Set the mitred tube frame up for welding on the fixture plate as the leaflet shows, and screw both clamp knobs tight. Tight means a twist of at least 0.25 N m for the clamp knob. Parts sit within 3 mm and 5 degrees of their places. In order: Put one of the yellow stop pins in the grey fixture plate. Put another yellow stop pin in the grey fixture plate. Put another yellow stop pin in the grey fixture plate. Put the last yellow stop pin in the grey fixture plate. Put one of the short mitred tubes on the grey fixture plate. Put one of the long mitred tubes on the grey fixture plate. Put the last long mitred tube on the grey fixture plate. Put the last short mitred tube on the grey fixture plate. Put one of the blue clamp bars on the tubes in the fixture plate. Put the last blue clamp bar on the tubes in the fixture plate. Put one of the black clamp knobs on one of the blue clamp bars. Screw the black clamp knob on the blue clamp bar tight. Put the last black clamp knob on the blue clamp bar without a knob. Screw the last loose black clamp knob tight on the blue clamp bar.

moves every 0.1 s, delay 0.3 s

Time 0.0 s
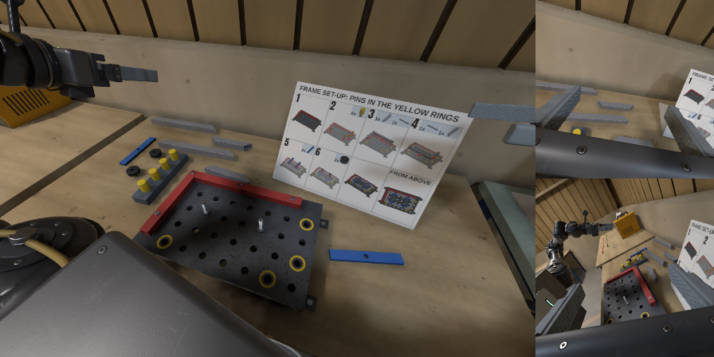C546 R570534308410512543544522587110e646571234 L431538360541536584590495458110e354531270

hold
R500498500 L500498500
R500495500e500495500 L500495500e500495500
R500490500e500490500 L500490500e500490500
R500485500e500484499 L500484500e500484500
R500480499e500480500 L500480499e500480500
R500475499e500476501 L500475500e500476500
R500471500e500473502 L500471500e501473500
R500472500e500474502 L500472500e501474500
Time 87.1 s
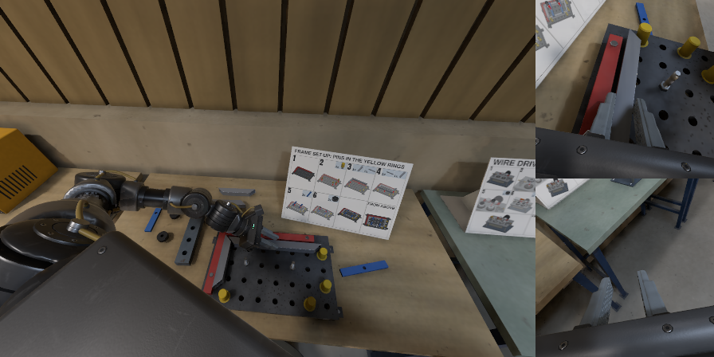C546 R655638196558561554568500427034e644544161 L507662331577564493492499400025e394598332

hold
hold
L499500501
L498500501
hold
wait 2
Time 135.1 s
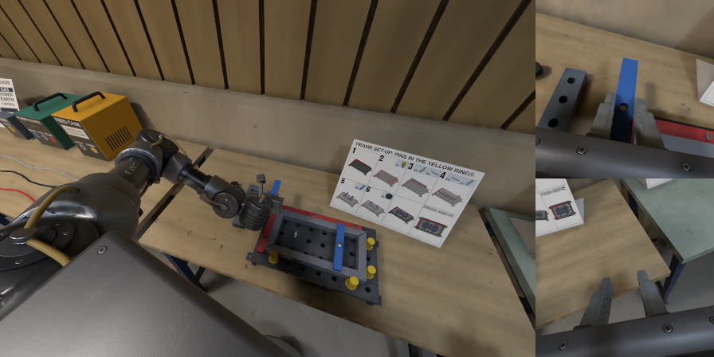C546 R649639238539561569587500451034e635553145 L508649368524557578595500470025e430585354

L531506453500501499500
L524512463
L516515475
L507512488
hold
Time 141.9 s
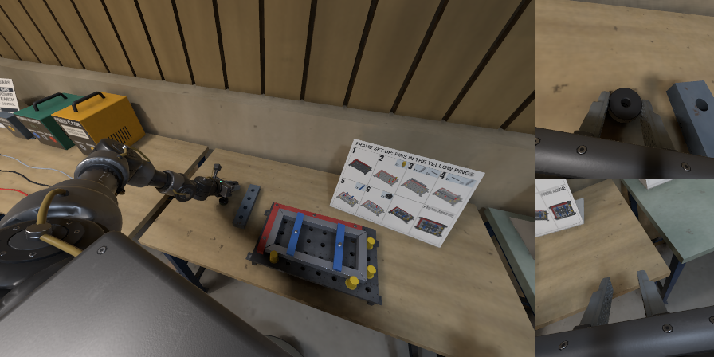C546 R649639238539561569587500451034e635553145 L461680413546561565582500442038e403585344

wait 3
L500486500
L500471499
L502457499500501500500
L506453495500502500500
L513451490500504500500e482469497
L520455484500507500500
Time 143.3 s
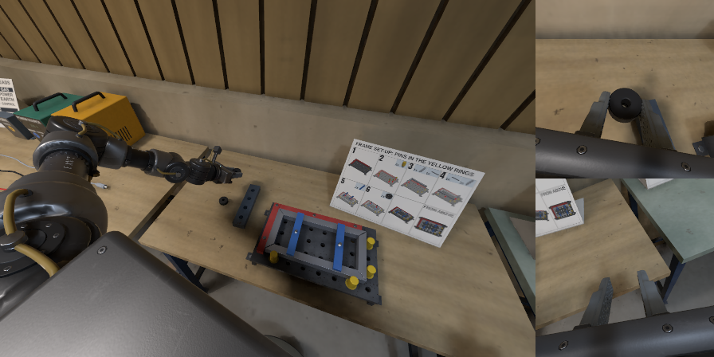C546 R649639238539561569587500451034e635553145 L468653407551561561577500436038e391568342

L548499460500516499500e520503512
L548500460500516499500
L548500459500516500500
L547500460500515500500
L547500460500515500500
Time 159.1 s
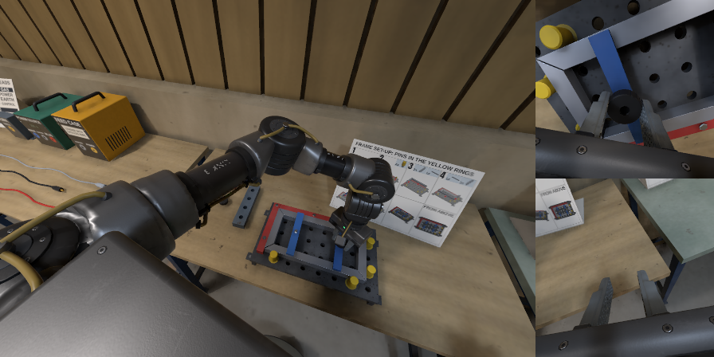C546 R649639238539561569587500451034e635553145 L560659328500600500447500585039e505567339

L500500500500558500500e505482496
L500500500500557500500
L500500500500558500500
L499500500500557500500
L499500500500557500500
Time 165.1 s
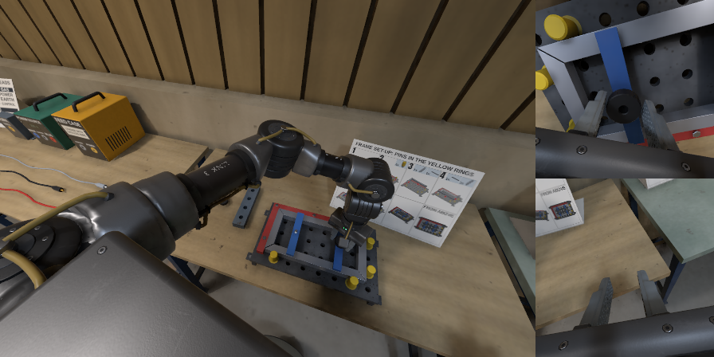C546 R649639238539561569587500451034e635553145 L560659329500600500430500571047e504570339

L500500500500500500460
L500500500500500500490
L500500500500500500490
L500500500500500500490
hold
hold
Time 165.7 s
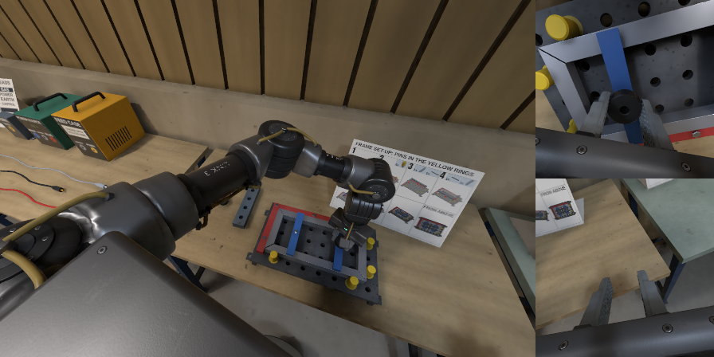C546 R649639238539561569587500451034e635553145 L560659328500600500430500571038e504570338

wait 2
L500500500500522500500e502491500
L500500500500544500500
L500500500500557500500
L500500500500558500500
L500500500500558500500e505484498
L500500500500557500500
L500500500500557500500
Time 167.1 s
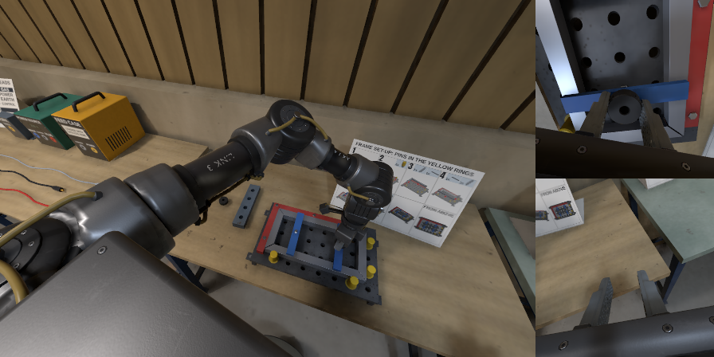C546 R649639238539561569587500451034e635553145 L560659329500600500571500571038e508559337

L499500499500558500500e500500501
L499500499500557500500e500501501
L499499499500558500500e499502501
L499499499500558500500
L499499499500558500500e501498500
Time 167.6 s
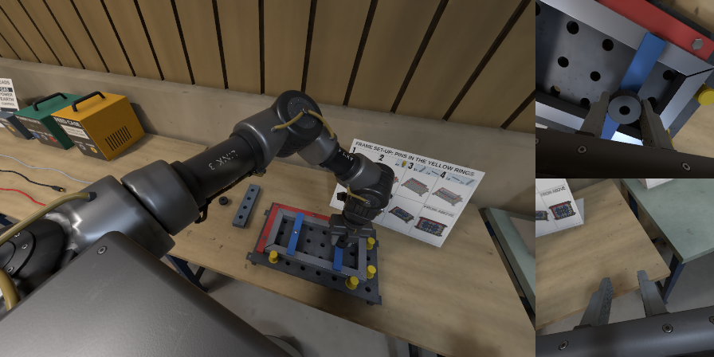C546 R649639238539561569587500451034e635553144 L560659328500600500595500470038e510554335

L499499499500557500500e500501501
L499499500500557500500e499502502
L499499500500558500500e500500500
L499499500500558500500e500500501
L499499500500557500500e500499500
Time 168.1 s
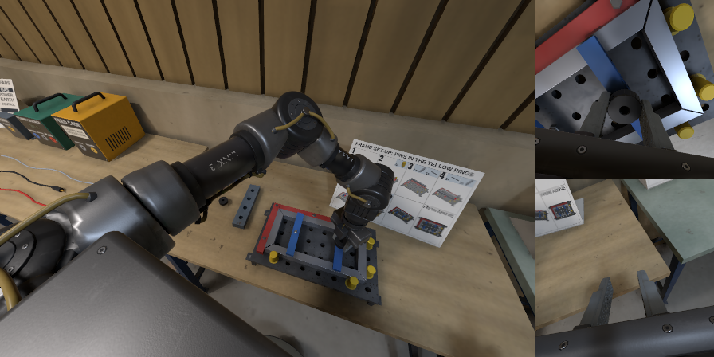C546 R648639238539561569587500451034e635553144 L560659328500600500537500407038e510554335

L499499500500558500500e500500501
L499499500500557500500e499501500
L499499500500558500500e499502502
L499499500500557500500
L499499500500558500500e503492498
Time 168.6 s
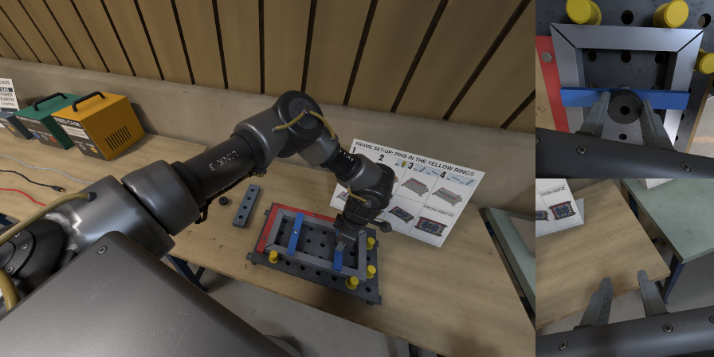C546 R649639238539561569587500451034e635553144 L560659328500600500442500418038e510553335

L499499500500554500514
L499499500500535500508
L499499500500515500500
hold
L500500500500496500500
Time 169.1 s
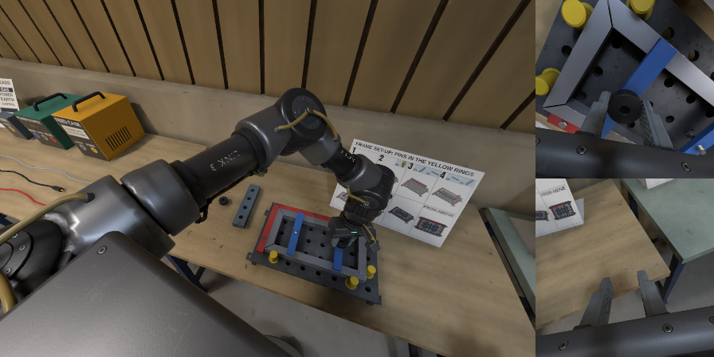C546 R649639238539561569587500451034e635553144 L560659328500600500400500500038e511552334

L500500500500477500500
L500500500500455500500
L500500501500442500500
L499500501500440500500
L500500500500439500500
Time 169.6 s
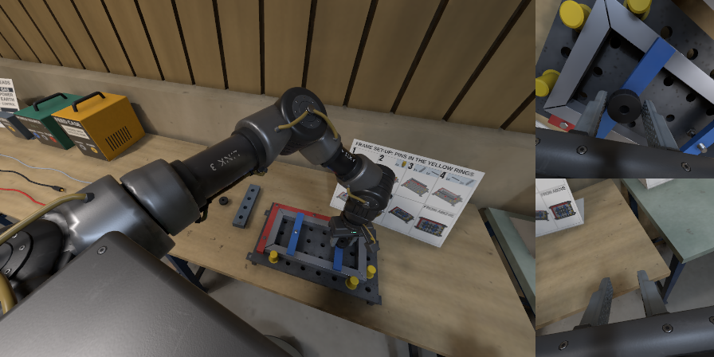C546 R649639238539561569587500451034e635553145 L560659328500600500403500476046e510553335

L499500500500439500500
L500500500500439500500
L500500500500440500500
L500500500500440500500
L499500500500439500500
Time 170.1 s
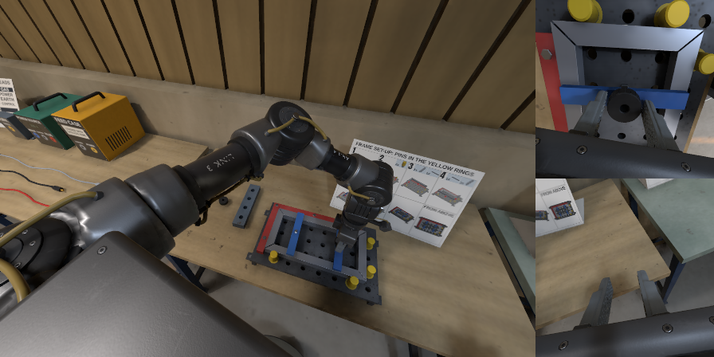C546 R649639238539561569587500451034e635553145 L560659329500600500472500404046e507561338

L500500500500439500500e500506500
L500501500500440501500e502501498
L500500500500440501500e501499499
L499500499500439500500e499500501
L500499500500439500500e498501501
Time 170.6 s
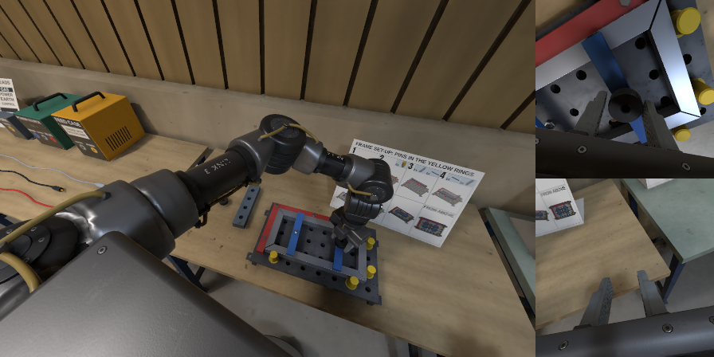C546 R649639238539561569587500451034e635553145 L560659329500600500568500427046e505566338

L500499500500439500500e500499500
L500500500500439501500e502501498
L500500500500440501500e500500499
L500500500500439500500e501500500
L499500500500440500500e500501501
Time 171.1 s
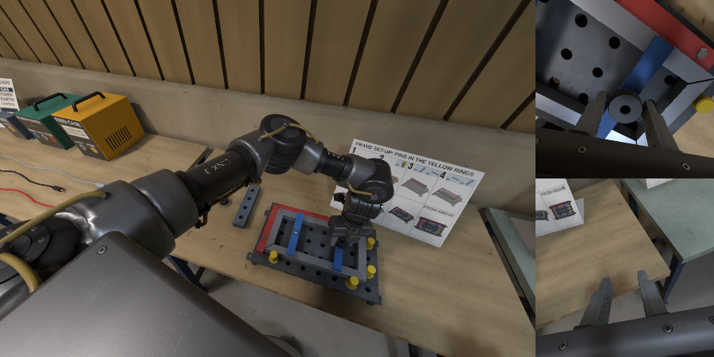C546 R649639238539561569587500451034e635553144 L560659328500600500598500522046e505566338

L500499500500439500500e501499500
L499500500500439500500e501498500
L500500500500439500500e500500500
L500500500500439500500e500499500
L500500500500440500500
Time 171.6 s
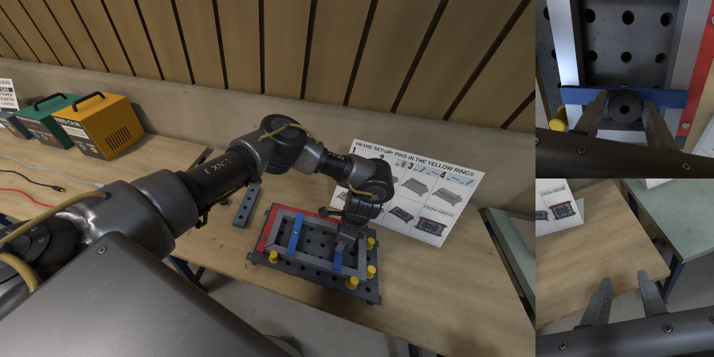C546 R649639238539561569587500451034e635553144 L560659328500600500530500596046e505566338

L500500500500442500500
L499501500500454500500e498510500
L499501500500471500500
L500500500500486500500
hold
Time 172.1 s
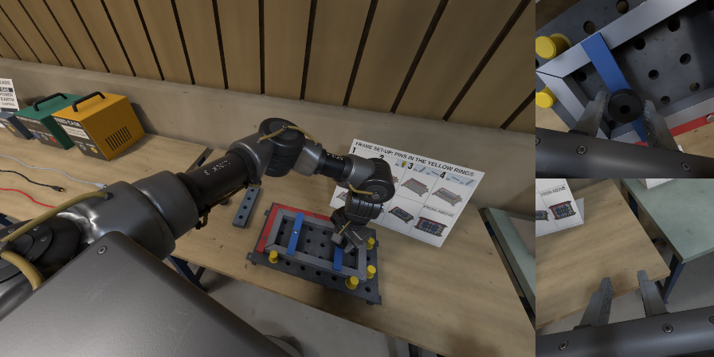C546 R649639238539561569587500451034e635553144 L560659328500600500442500582046e504568339

hold
L499501500500500500460
L499501500500500500460
L500500500500500500460
L500499500500500500460
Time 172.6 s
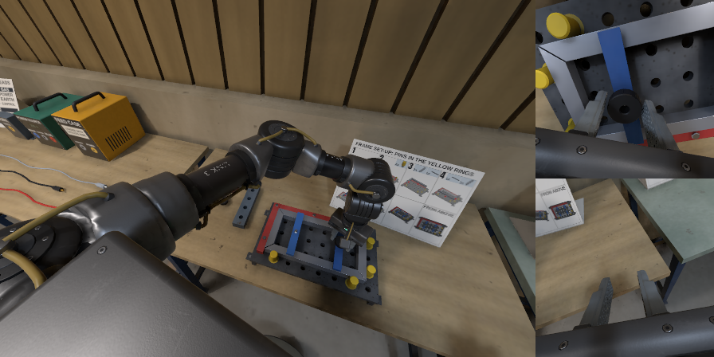C546 R649639238539561569587500451034e635553144 L560659328500600500428500570046e504570338

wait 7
L499499501
hold
hold
L499498501500522500500
L499498501500545500500
L499498501500557500500e504484500
L500498501500558500500
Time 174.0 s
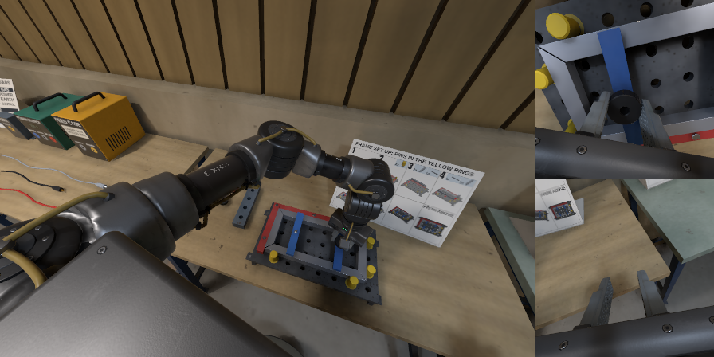C546 R649639238539561569587500451034e635553144 L560659328500600500428500569038e504570339

L500498500500558500500
L500498500500558500500
L500498500500558500500e505482497
L500498500500558500500
L499498500500558500500
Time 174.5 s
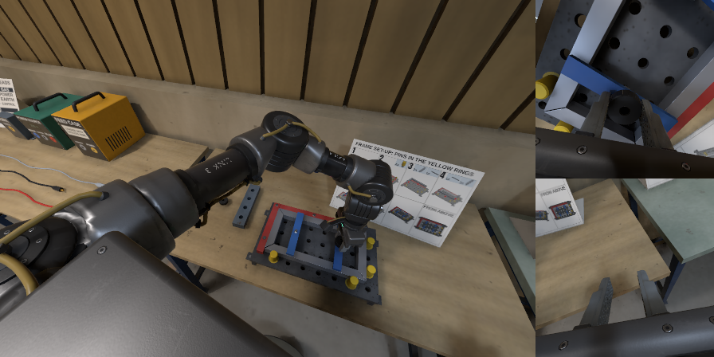C546 R649639238539561569587500451034e635553145 L560659329500600500507500600038e506564338

L499498500500558500500e505482495
L499498500500558500500
L499498500500558500500e504490497
L499498500500558500500e501497500
L499498500500558500500e500499499
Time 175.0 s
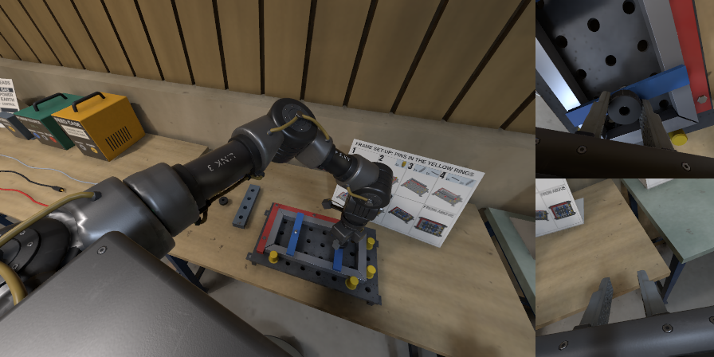C546 R648639238539561569587500451034e635553144 L560659329500600500587500549038e508556336

L499498500500558500500e501498500
Re502499501 L499498500500558500500e499499501
L498498500500558500500e499500502
L498498500500557500500
L498498500500557500500e500498501
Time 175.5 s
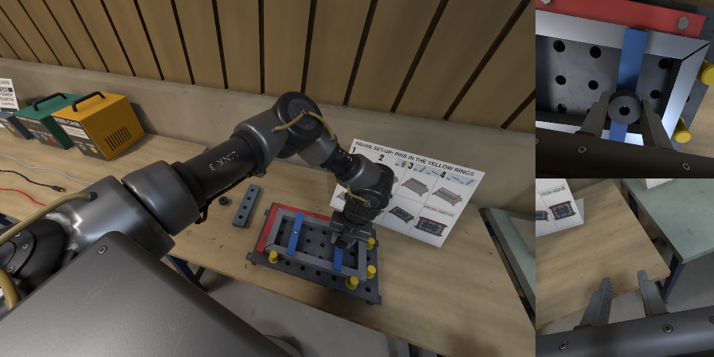C546 R648639238539561569587500451034e635553144 L560659328500600500588500453038e510554335

Re501500500 L498498500500558500500e498500502
L498498500500558500500e498502502
Re502499501 L498498500500558500500e498499501
L498498500500557500500e499500502
L498497501500557500500e499498502
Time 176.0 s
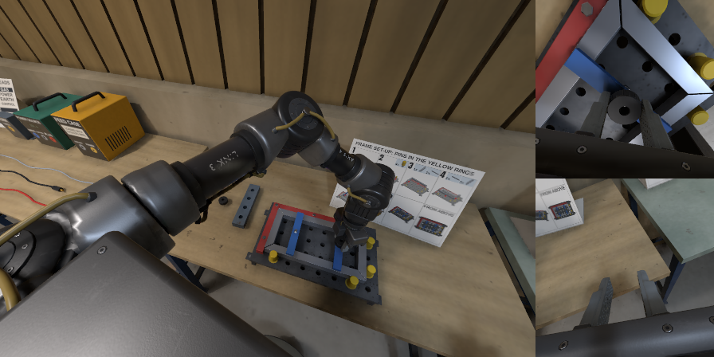C546 R648638238539561569587500451034e635552145 L560659328500600500509500400038e510553335

L498497501500558500500e499498502
Re498502498 L498497501500558500500e500498502
L498497501500558500500
L498497501500554500514
L499497501500536500508
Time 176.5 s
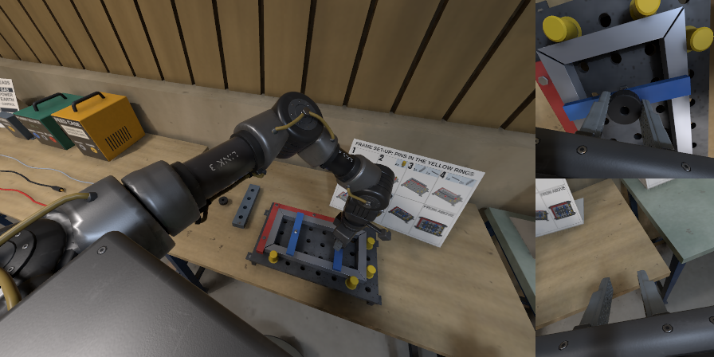C546 R648639238539561569587500451034e635552145 L560659328500600500421500438038e510554335

hold
L499497501500503500500
L499500500500496500500
L500501500500478500500
L500501500500457500500
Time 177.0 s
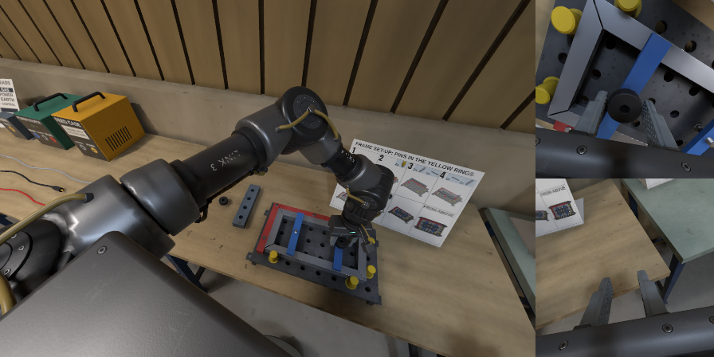C546 R649639238539561569587500451034e635553145 L560659329500600500400500506046e511551334

L499500500500445500500
L499500500500442500500
L500500500500443500500
L500500500500443500500
L500500500500443500500
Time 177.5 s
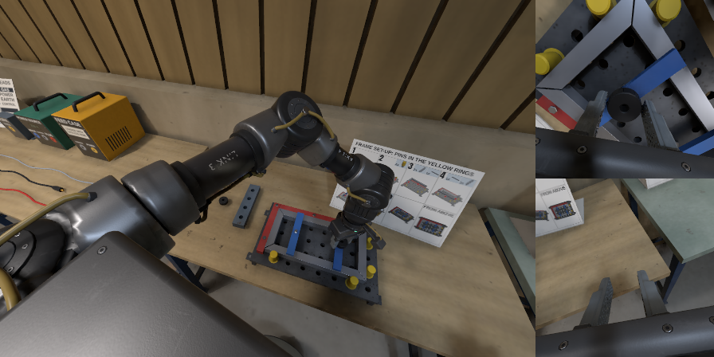C546 R649639238539561569587500451034e635553145 L560659329500600500413500450046e508556336

L500500500500443500500
L499500500500443500500
L499500500500443500500
L500500500500442500500e496510501
L500500500500443500500e500506500
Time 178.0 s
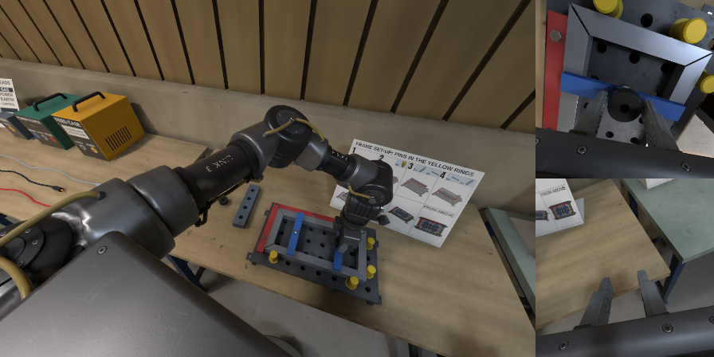C546 R649639238539561569587500451034e635553145 L560659329500600500494500400046e506564338

L500500500500443500500e501500500
L500500500500443500500e501500500
L500499500500442500500e501499500
L500499500500442500500e500499500
L500500500500443500500e502500499
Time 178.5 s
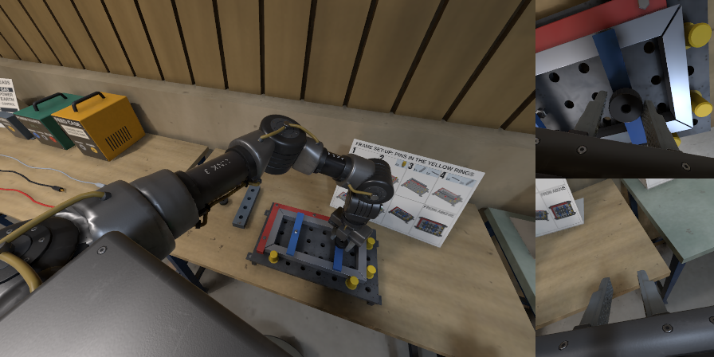C546 R649639238539561569587500451034e635553145 L560659329500600500573500432046e505567339

L500500500500442500500e502499499
L500500500500443500500e500500500
L499500500500442500500e499500501
L499500500500442500500e501499500
L500499500500443500500e502500499
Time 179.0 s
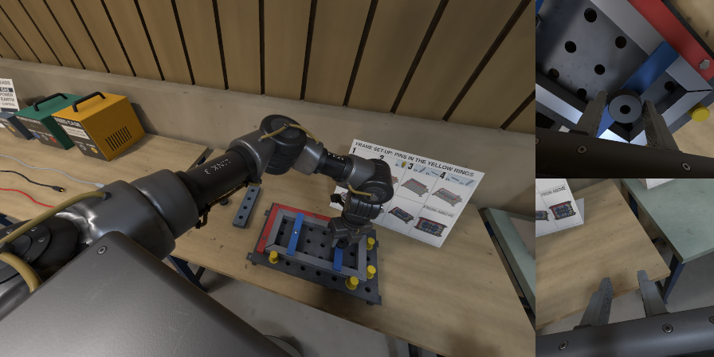C546 R649639238539561569587500451034e635553145 L560659329500600500597500525046e505567338

L500500500500443500500e502499499
L500501500499443500500
L500500500499443500500e501500500
L499500500500443500500e500500500
L499499500500442501500e502497499
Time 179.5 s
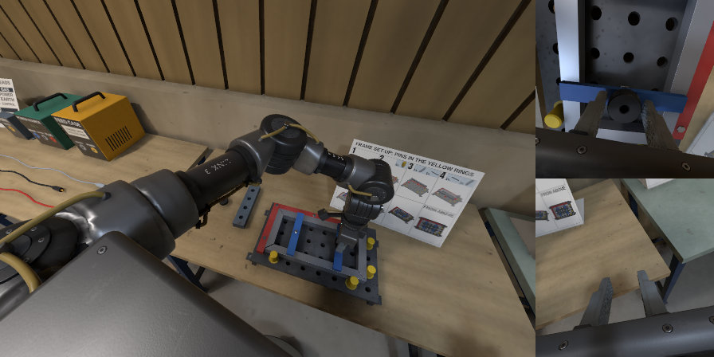C546 R649639238539561569587500451034e635553145 L560659329500600500532499595046e505566338

L500500499500444500500
L500500500500456500500
L499501500500472500500
L499501501500486500500
hold
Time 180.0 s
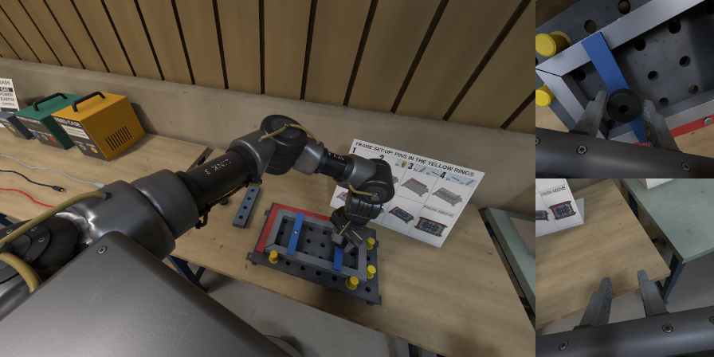C546 R649639238539561569587500451034e635553145 L560659329500600500433500574046e505568339

hold
L500500499500500500460
L500500500500500500460
L500500500500501500460
L499500501500501500463
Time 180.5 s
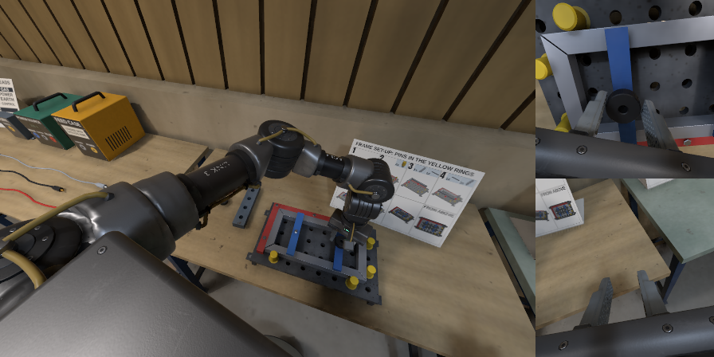C546 R649639238539561569587500451034e635553145 L560659329500600500420500560046e504570338

L499500501500500500500
hold
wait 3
L499500501500523500500e502491500
L499500501500545500500
L499500501500559500500
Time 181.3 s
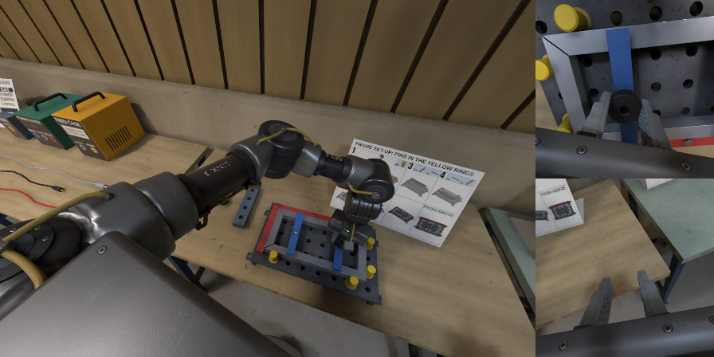C546 R649639238539561569587500451034e635553145 L560659328500600500421500561036e504570339

L500499501500560500500
L500499501500560500500e505484498
L500499500500560500500
L500499500500560500500e506481496
L500499500500560500500
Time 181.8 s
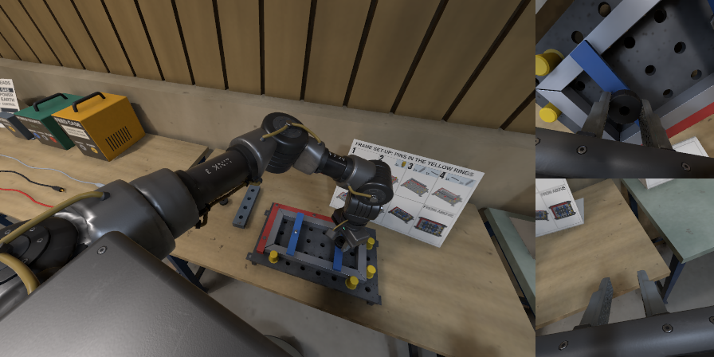C546 R649639238539561569587500451034e635553145 L560660329500600500477500597036e506565338

L500499500500559500500
L500499500500559500500
L499499500500559500500e504490498
L499499499500560500500e502496500
L499499499500559500500e500500501
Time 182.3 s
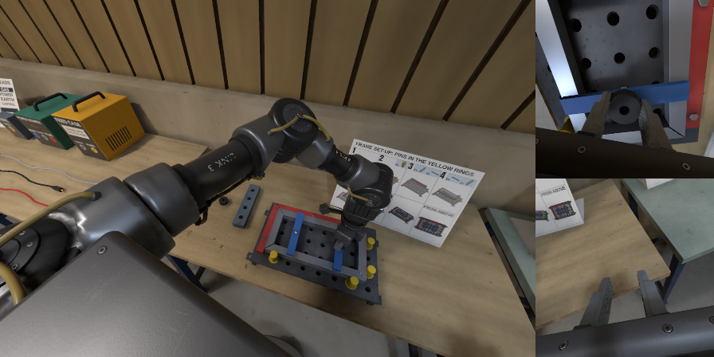C546 R649639238539561569587500451034e635553145 L560660329500600500572500570036e509557336

L499499499500559500500
L499499499500560500500e501499500
L499499499500560500500e500500501
L498499499500560500500e499501503
L498499499500560500500e499500501
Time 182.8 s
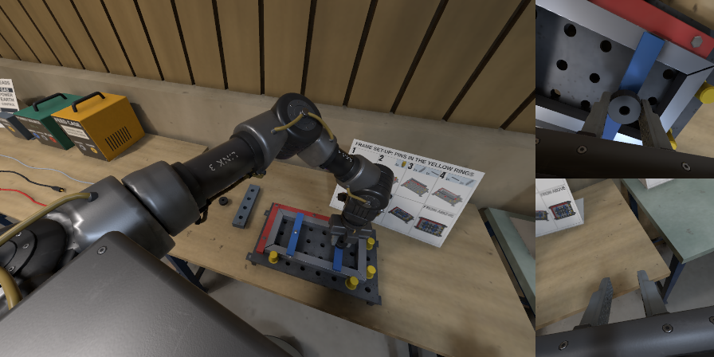C546 R648639238539561569587500451034e635553144 L560660328500600500597500476036e510554335

L498499500500559500500e499500501
L498499500500559500500e499501502
L498499500500560500500e500499501
L498499500500556500500e500500502
L498499500500538500500
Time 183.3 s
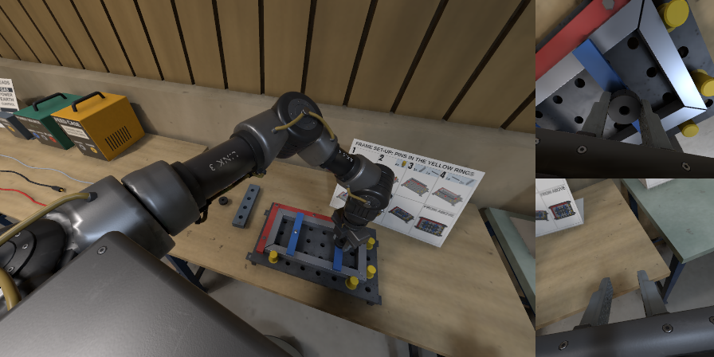C546 R648639238539561569587500451034e635553144 L560659328500600500520500402036e510554335

hold
hold
hold
L498499501500503500516
hold
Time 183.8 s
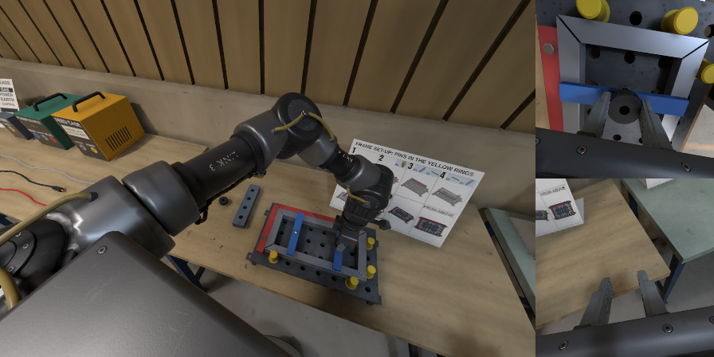C546 R648639238539561569587500451034e635553145 L560660328500600500460500408036e510554335

hold
hold
hold
hold
hold
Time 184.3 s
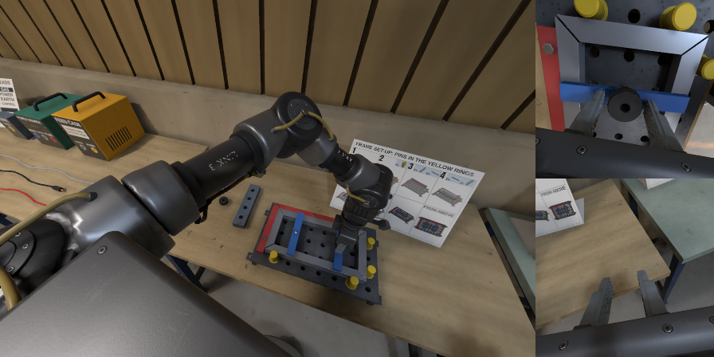C546 R649639238539561569587500451034e635553145 L560660329500600500458500409052e510554336

L500485500
L498471500500499500500
L491462504500494500500
L483465509500489500500
L475477514500484500500
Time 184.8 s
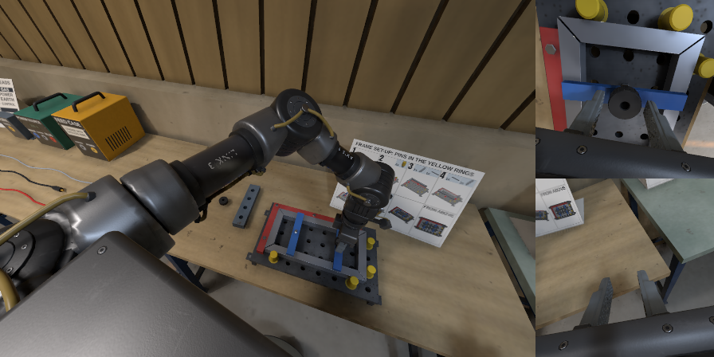C546 R649639238539561569587500451034e635553145 L560654329500600500458500409052e509550336

L471493516500482500500
L468503517499480501500
L469506518499480501500
L469506517500480500500
L469505516500480500500
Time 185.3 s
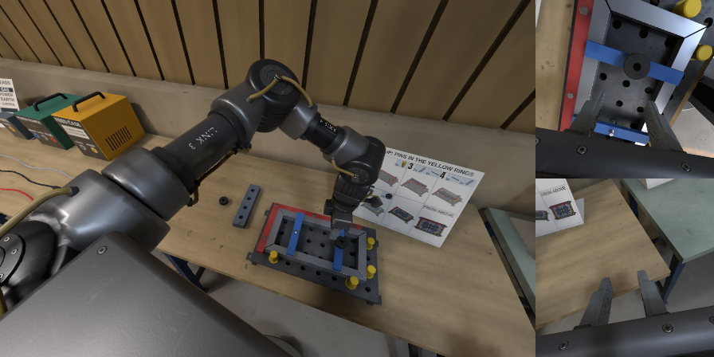C546 R649639238539561569587500451034e635553145 L548645335500600500483500401052e497543345

L469505516500480500500
L469505517500480500500
L469506517500480500500
L470506517500480500500
L469506517500480501500
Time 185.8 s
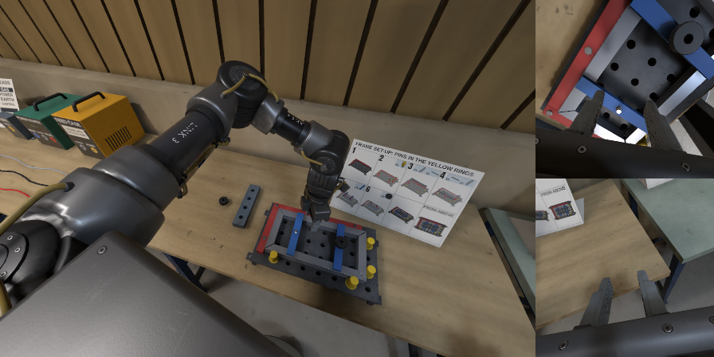C546 R649639238539561569587500451034e635553145 L533648343500600500518500402052e481547353

L469505516500480501500
L469505516500480500500
L469505517500480500500
L469506517500480500500
L469506517500481500500
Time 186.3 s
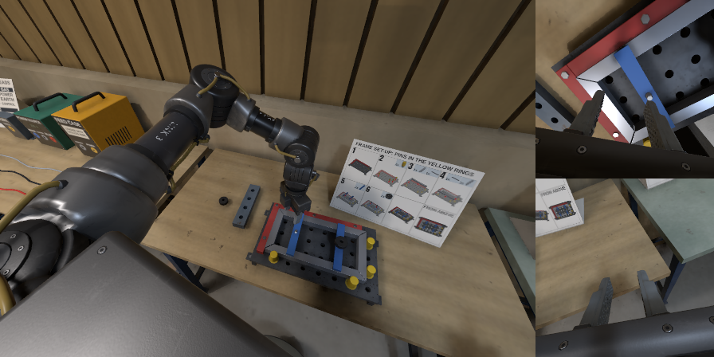C546 R649639238539561569587500451034e635553145 L517651351500600500551500414052e466550358

L469506517500481500500
L469505517500480500500e471501502
L470505517500480500500
L469505517500480500500
L469506517500480501500
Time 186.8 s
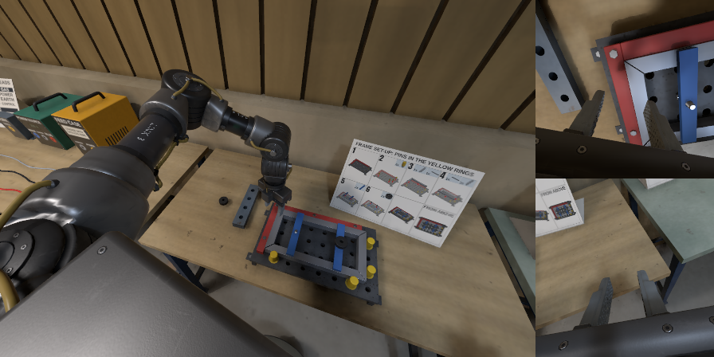C546 R649639238539561569587500451034e635553145 L502654360500600500577500436052e450552360

L469506517500480501500
L470505517500480500500
L469505517500480500500
L469505517500480500500
L469505516500480500500
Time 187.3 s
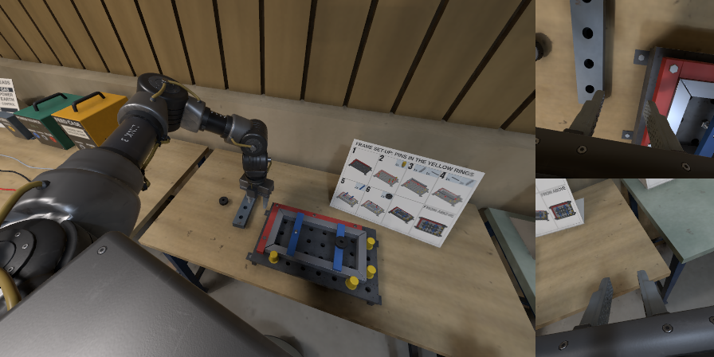C546 R649639238539561569587500451034e635553145 L487656368500600500594500466052e436554360

L469505517501480500500
L469505517500480500500
L469506517500480500500e481502496
L469506516500480500500
L470506516500480500500
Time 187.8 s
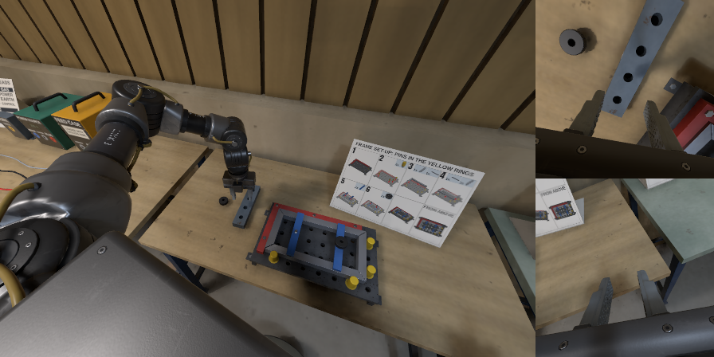C546 R649639238539561569587500451034e635553145 L472659377500600500600500500052e424557358

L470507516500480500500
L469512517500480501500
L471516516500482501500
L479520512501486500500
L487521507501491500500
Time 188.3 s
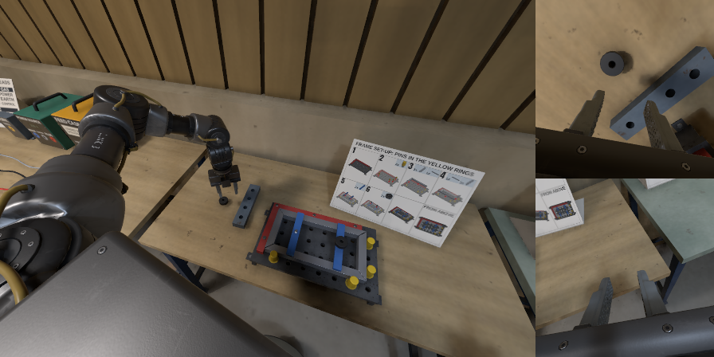C546 R649639238539561569587500451034e635553145 L458662384500600500595500531052e416558356

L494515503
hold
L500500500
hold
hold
